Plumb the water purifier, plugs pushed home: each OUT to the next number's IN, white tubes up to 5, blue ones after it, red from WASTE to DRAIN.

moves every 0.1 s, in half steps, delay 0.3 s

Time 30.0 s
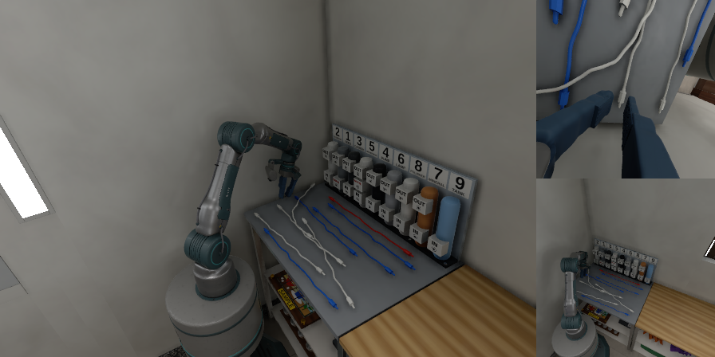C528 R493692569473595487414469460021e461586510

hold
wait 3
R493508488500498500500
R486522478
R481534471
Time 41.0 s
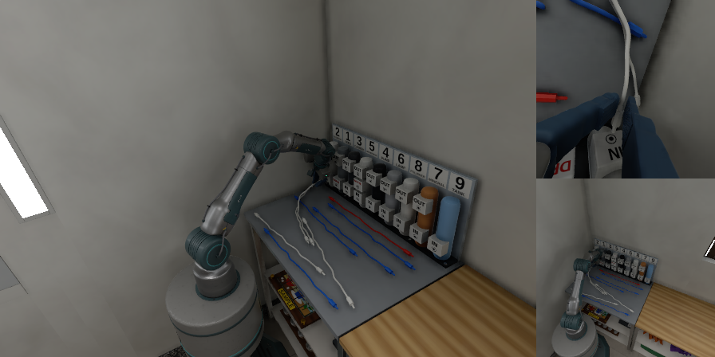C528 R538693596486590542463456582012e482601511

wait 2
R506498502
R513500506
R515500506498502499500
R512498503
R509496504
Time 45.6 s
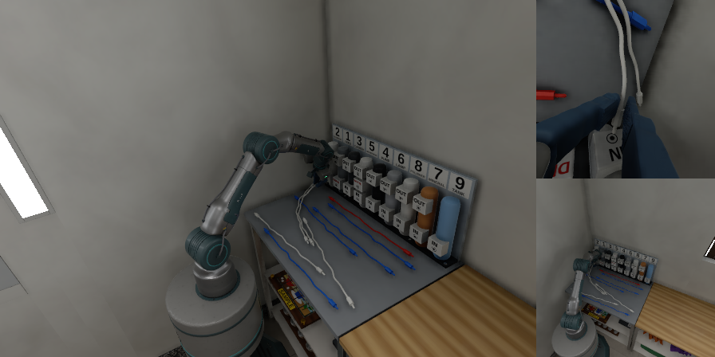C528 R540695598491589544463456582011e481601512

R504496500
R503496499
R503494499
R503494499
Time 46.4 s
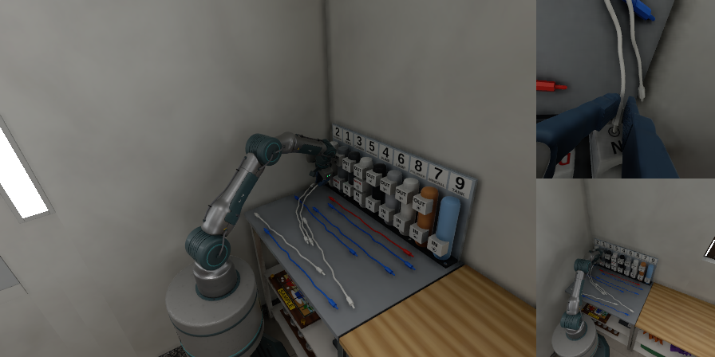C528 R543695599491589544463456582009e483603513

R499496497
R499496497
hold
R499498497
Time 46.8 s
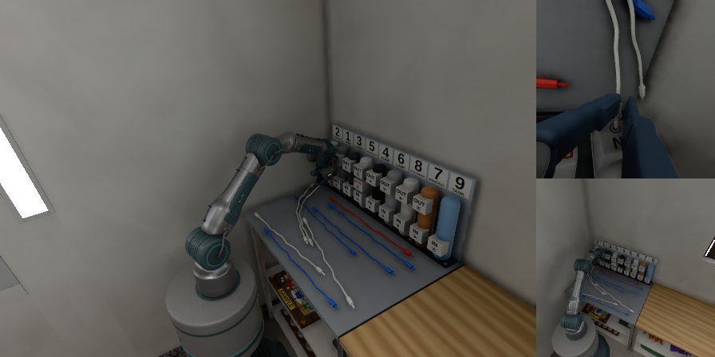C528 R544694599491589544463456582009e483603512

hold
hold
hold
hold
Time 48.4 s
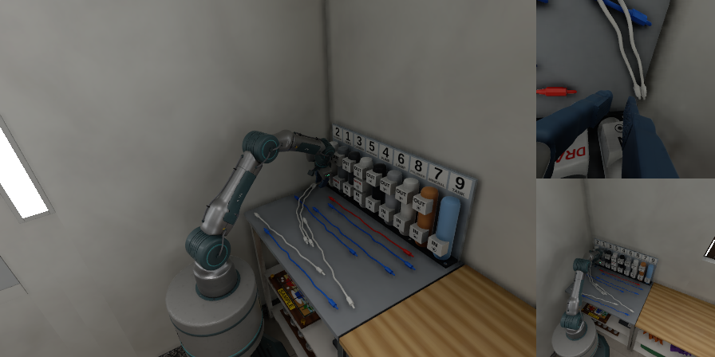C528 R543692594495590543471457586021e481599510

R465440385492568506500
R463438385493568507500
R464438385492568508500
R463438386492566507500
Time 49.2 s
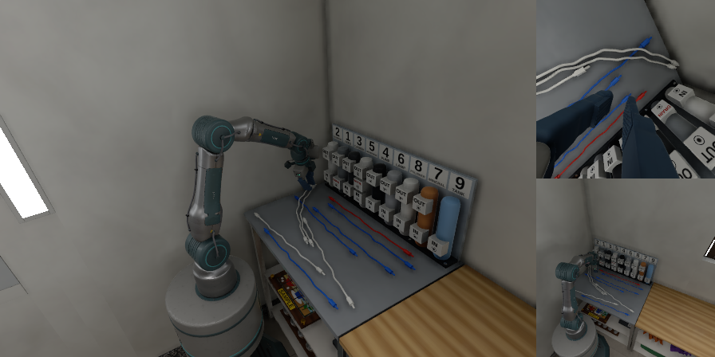C528 R528668549522594526556465575021e448571480

R473458422497520503500
R482472450
R492486476497502501500
hold
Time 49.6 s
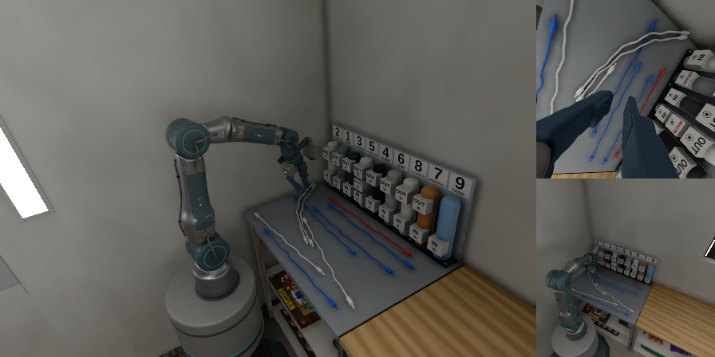C528 R520657527526595518579469553021e432566466

hold
hold
hold
hold
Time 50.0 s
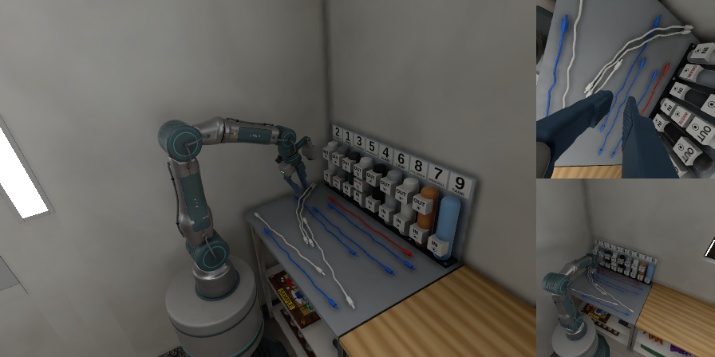C528 R519654523526595517580469552021e427566463

hold
R493500503500490500500
R486506507500478500500
R477514516500460500500
R469518521500444500500
R463522526500434500500
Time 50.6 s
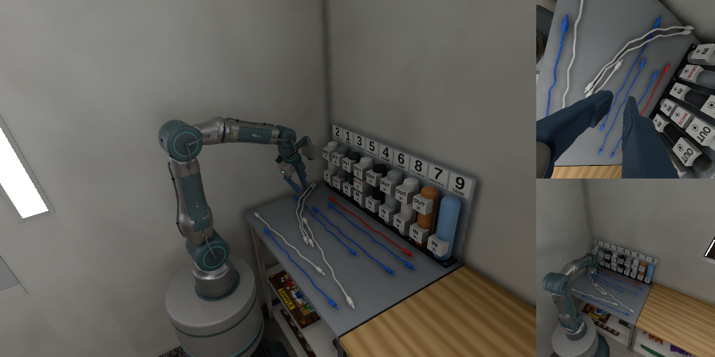C528 R518655523525595517579470554021e427566463

R460524527501430502500
R459524525501430502500
R459524525501430502500
R458524525501428502500
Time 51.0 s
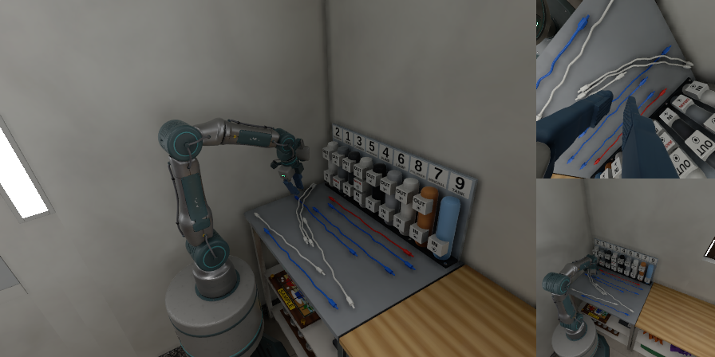C528 R513659527518595524554470579021e427566463

R458524525500428500500
R460524523502428500500
R459524524502428500500
R459524523500428502500
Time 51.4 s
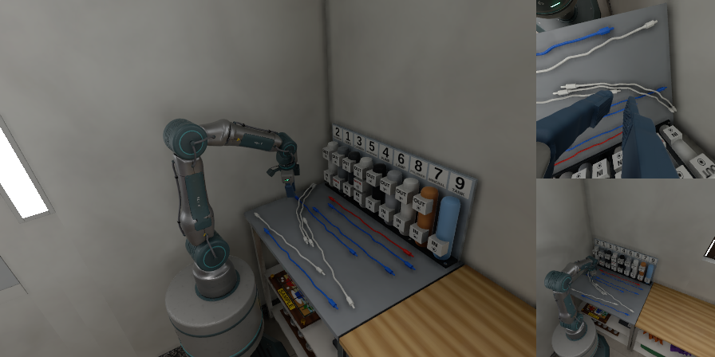C528 R504664533503595530508470595021e431566465

R459524522499430502500
R461526521502430501500
R460524522502430501500
R461524522500430500500
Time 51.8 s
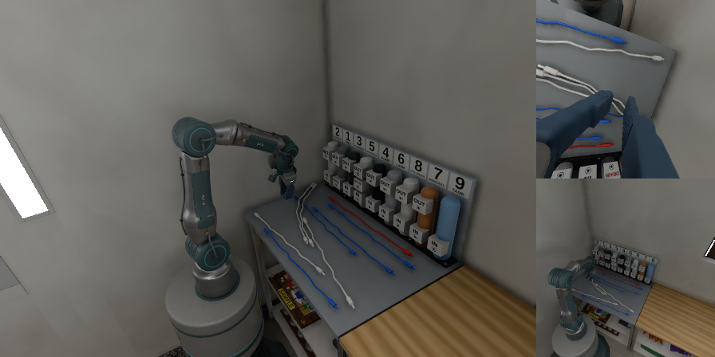C528 R496670539488596527459470586021e436567470

R461524519500430500500
R461524520501428502500
R463524519501428502500
R463526520500430500500
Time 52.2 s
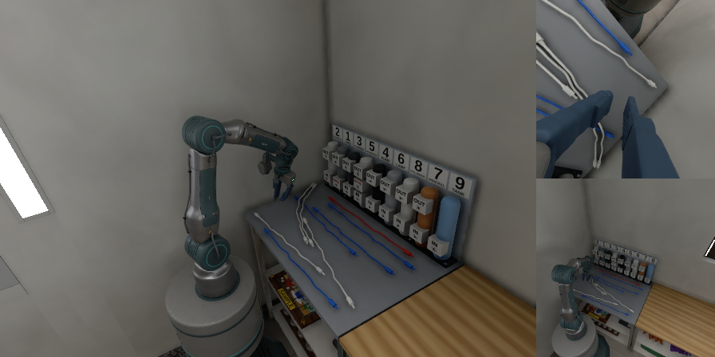C528 R488675543476596517422470555021e442569477

R463524520500430500500
R462524519500430500500
R461528522502432502500
R452534528502440502500
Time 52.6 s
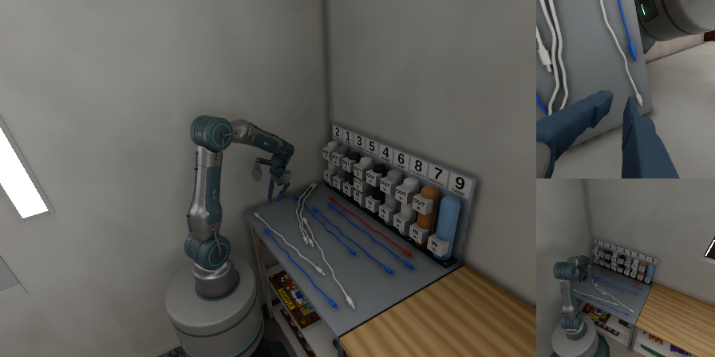C528 R480681548470595503405470509021e446571486

R448536532500450500500
R452532530500468500500
R465524522500484500500
R482510510
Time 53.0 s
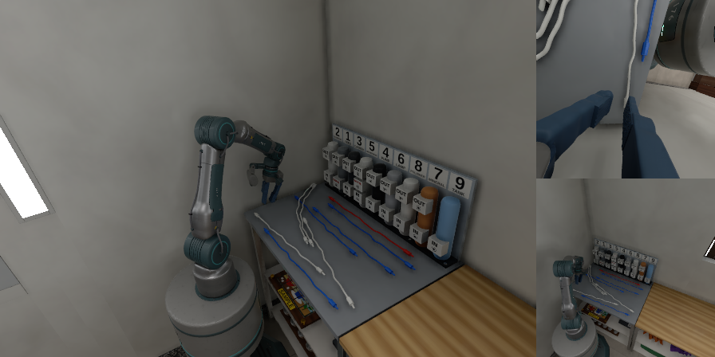C528 R472688553472595488412470463021e447575495

hold
hold
hold
hold
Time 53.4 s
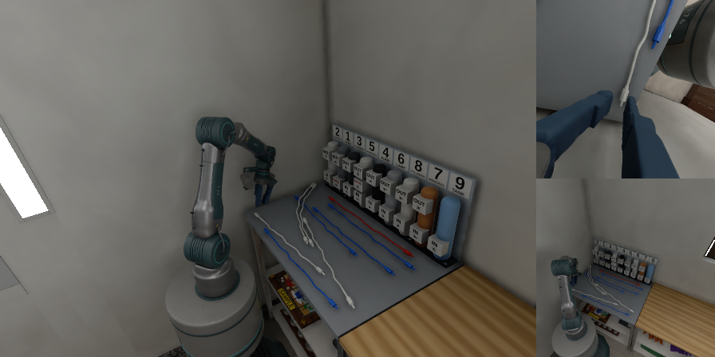C528 R465693559475595483419470449021e445577502

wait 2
R495510490
R489524479
R486536470503500499500
R484542466
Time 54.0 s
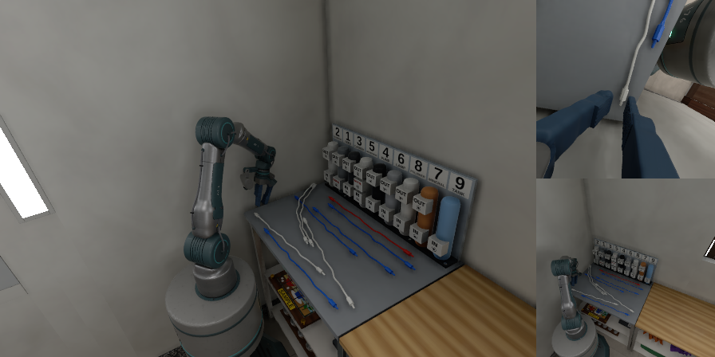C528 R464693559474595484419470450021e445577501

R487544473
R491540485500502500500
R495530492
R498518496
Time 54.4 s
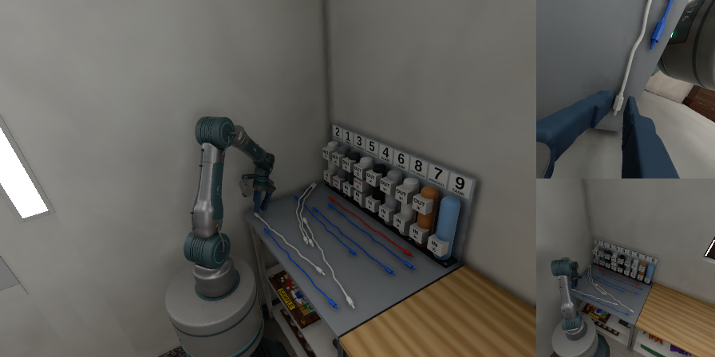C528 R462700554475595485419470450021e445577501

R499508497
hold
R499502497500500500495
hold
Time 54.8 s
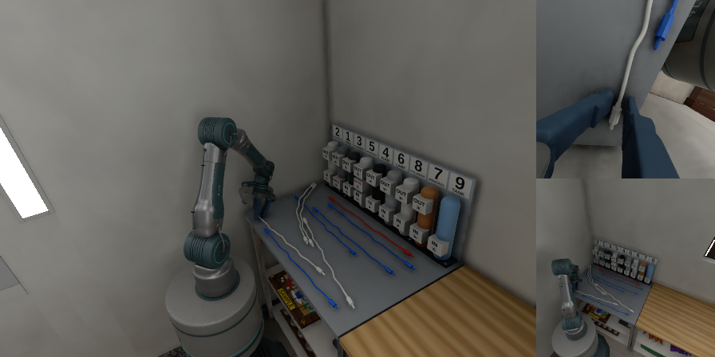C528 R461707552474595485419470450021e447578504

hold
hold
hold
R499500497
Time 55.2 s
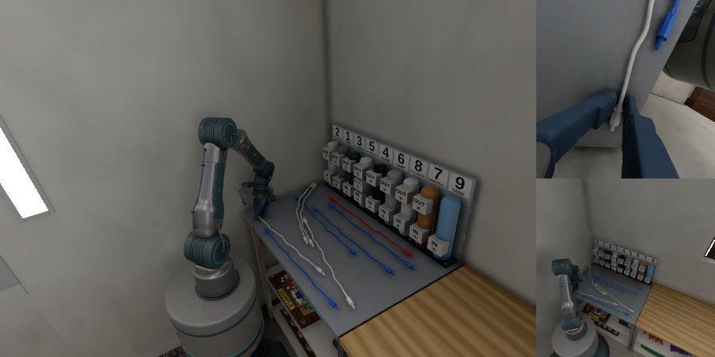C528 R461708552475596485418470450016e447578504

R498504499500500500494
hold
hold
hold
R499496497
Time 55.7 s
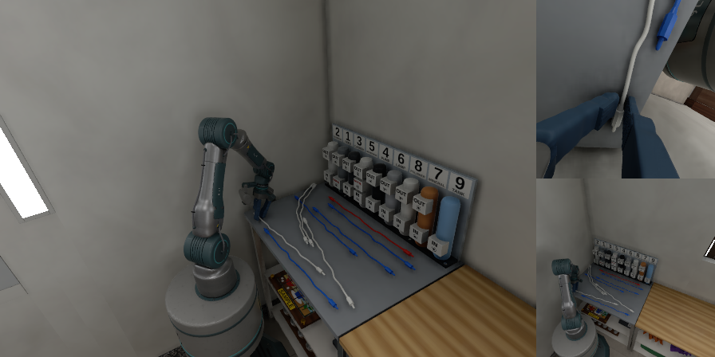C528 R461708552475595485418470450012e447579504

R498484499
R497460498500502500500
R494438499500504500500
R488414500500512500500
R485398502500518500500
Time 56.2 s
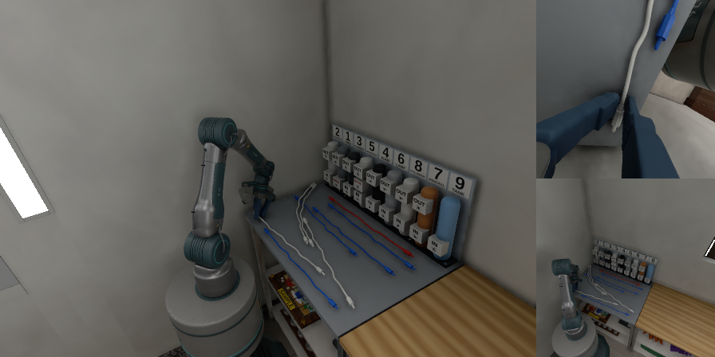C528 R461706552474595484418470450012e447578504

R479386504500522500500
R478380504500524500500
R476378504500526500500
R477378504499526502500
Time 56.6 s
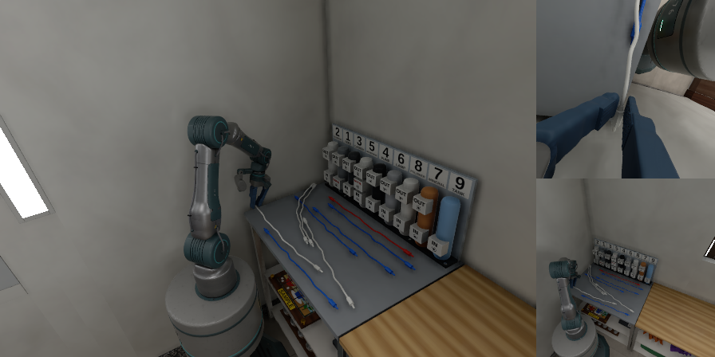C528 R458688552473596487414470459012e441573494

R477378505499526502500
R477378506499526502500
R479380503500524502500
R483386503500522502500
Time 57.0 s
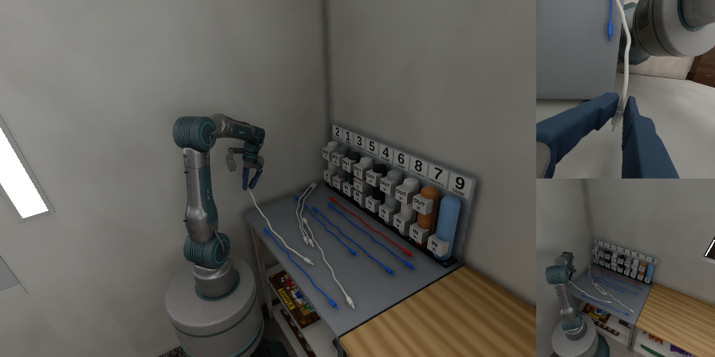C528 R454663554471596493408470475012e434568481

R501414506500522502500
R525452511500524502500
R557502518500532504500
R579538524502538506500
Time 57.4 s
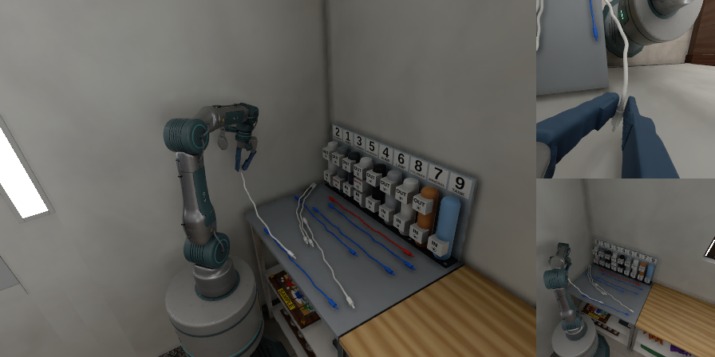C528 R450639555470595498405470492012e430567472

R591558533502544506500
R595562536502546504500
R594564541505546503500
R593564542505546503500
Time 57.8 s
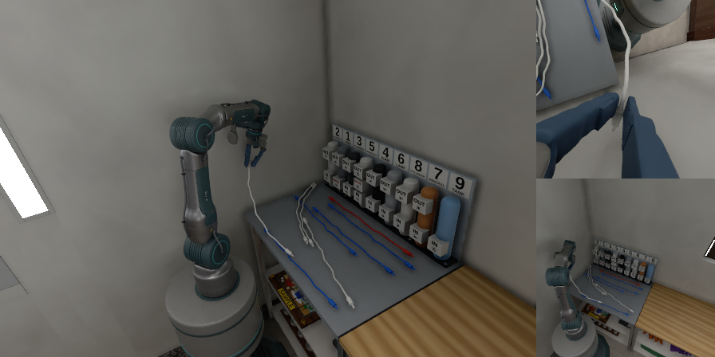C528 R463641559467594506407467514012e433567476

R592564545505546502500
R591566547505546502500
R592566551504546500500
R591564551506546501500
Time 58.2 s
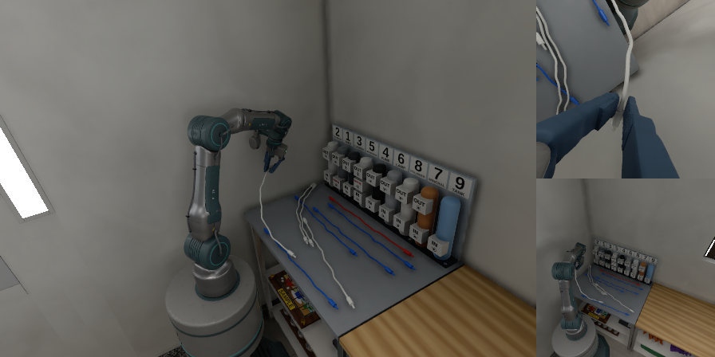C528 R483655568468593519418463543012e444571485

R590564550507546499500
R591564548507546499500
R594564544507544498500
R595564542506538499500
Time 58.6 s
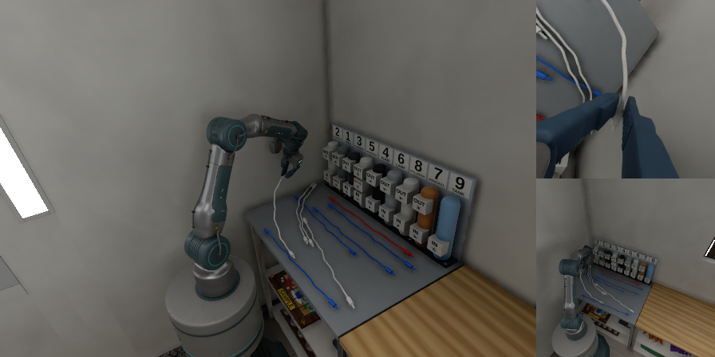C528 R502669579474591531437459566012e456577494

R592562541506526499500
R587558537504516497500
R572550530
R555538523501504498500
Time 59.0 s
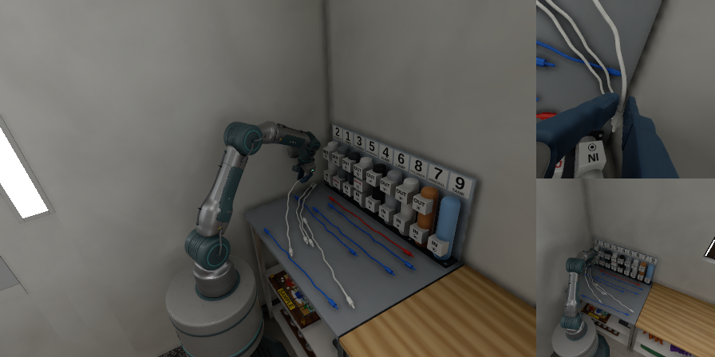C528 R522682589483590540459457580012e468586502

R537524515
R520512509
R507502503
hold
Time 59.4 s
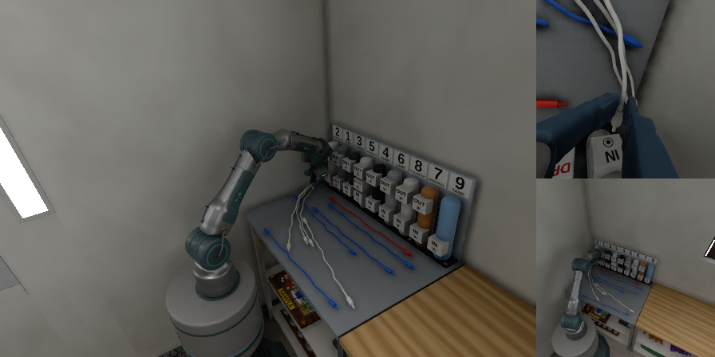C528 R536692595486590541463456582012e479597510

hold
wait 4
R509498504502502496500
R520498509504504495500
R518498508
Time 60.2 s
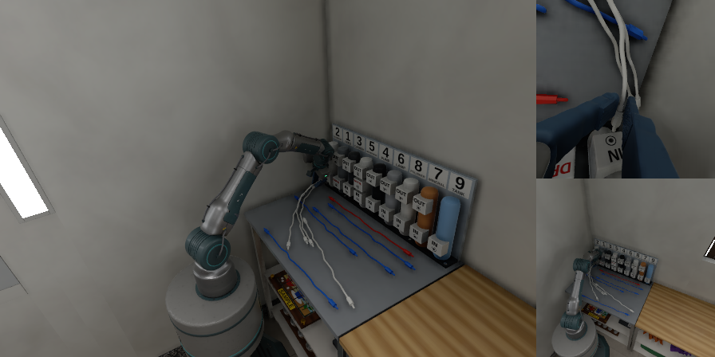C528 R538694596486590542463456582012e481600511

R513496505
R509494504501500498500
R510496502
R512498503
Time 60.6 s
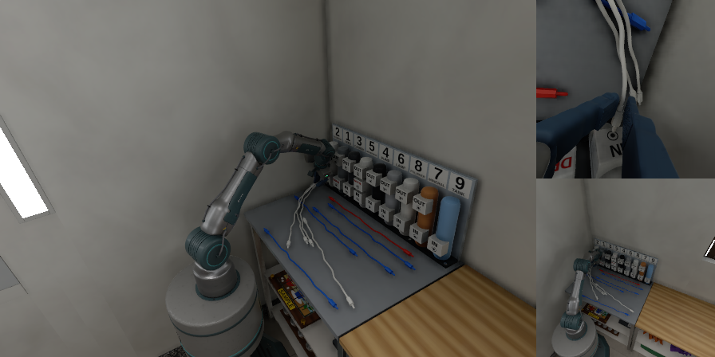C528 R541694598489589543463456582012e482601512

R512498503
hold
hold
hold
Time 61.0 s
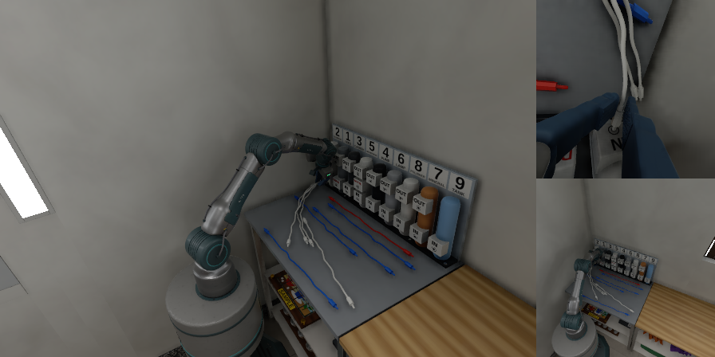C528 R543694599489589543463456582012e483603512

hold
hold
hold
hold
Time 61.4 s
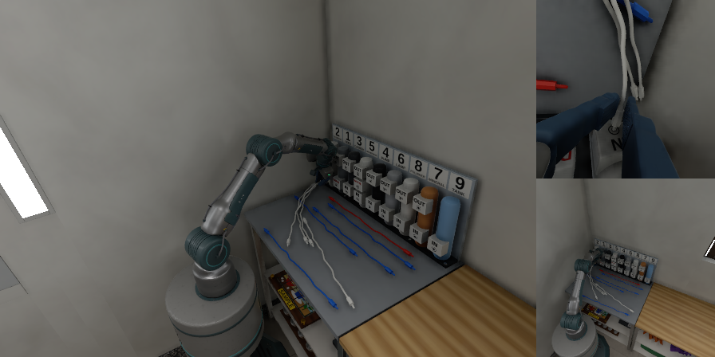C528 R543694599489589543463456582012e484604513

hold
R504496500
hold
R503494497
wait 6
R503492497
R506490496
hold
R505492498
R507494499
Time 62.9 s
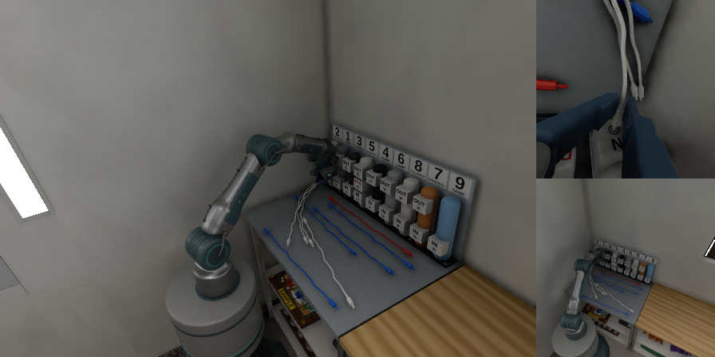C528 R543694599489589543463456582012e484603513

hold
hold
hold
hold
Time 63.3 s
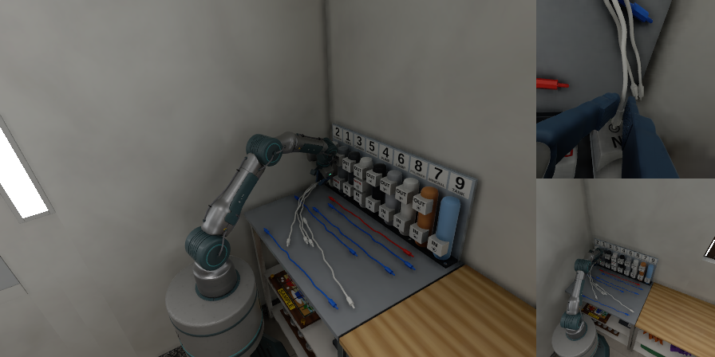C528 R544693599489589543463456582011e484603513

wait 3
R501496498501500498508
hold
R500496496
R497496497
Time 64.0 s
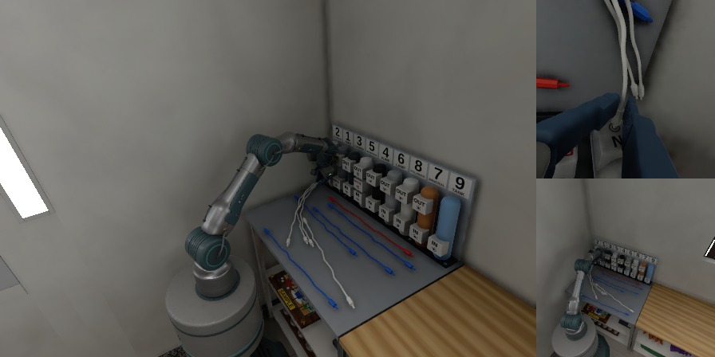C528 R544693599489589543463456582011e484603513

R489498495501500498500
R482502497502500496500
R480504496502502496500
R483506495502502496500
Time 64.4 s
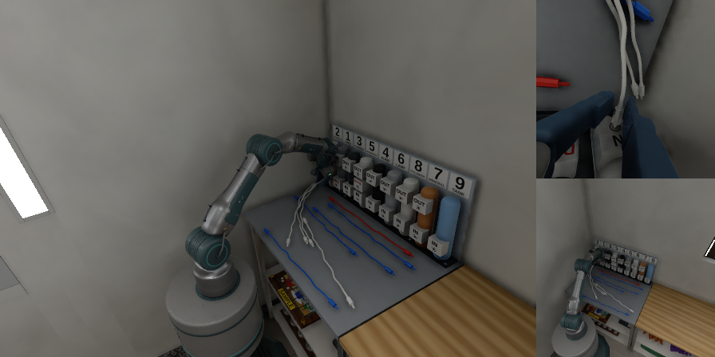C528 R544693599489589543463456582019e484603512

R490504494
R497502490
R507500494
R511498500
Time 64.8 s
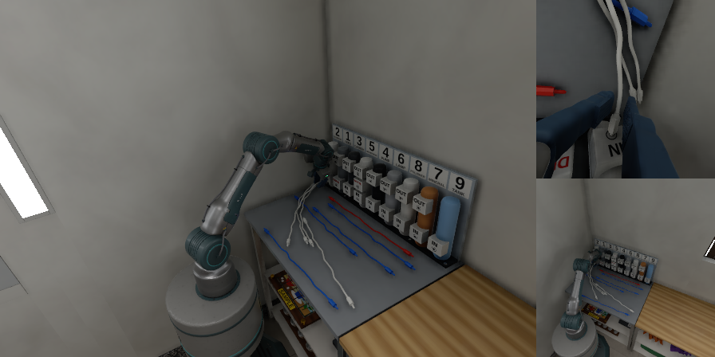C528 R541695598492589544462456582019e481600512

R508498501
hold
R501496498
R501496498500500500487
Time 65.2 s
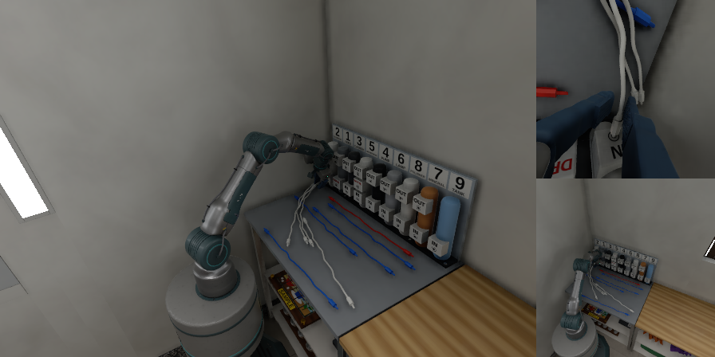C528 R541695598492589544462456581019e481600512

hold
hold
hold
hold
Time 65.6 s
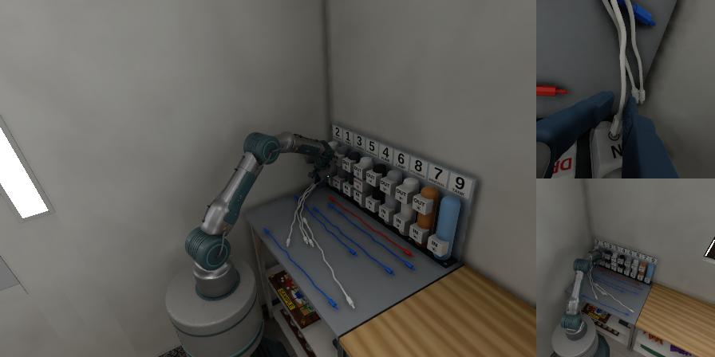C528 R542695598492589544462456582019e482601512

hold
R501496498501500498497
hold
hold
